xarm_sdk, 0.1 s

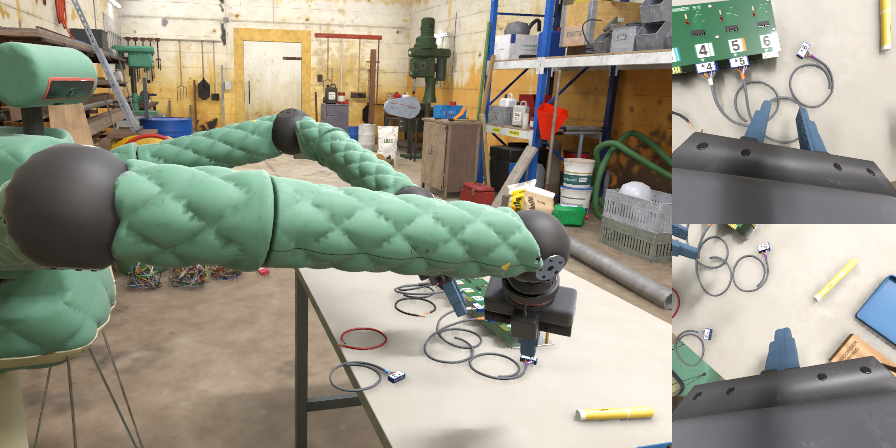R 887 -540 141, 30 41 -86, 81 -59 0, 0. L 889 -271 94, 45 -15 -88, -32 -95 0, 36. Camera 488 -1224 507, 16 96 -25, 99 -16 2
right.set_servo_cartesian([886.7, -539.6, 141.0, -179.7, -30.5, 53.7])
right.set_gripper_position(0)
left.set_servo_cartesian([888.8, -271.4, 94.4, -179.9, -28.1, -19.0])
left.set_gripper_position(281)

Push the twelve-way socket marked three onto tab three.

right.set_servo_cartesian([886.6, -539.6, 140.9, -179.7, -30.5, 53.7])
left.set_servo_cartesian([840.9, -302.0, 92.0, -179.9, -28.4, -31.4])
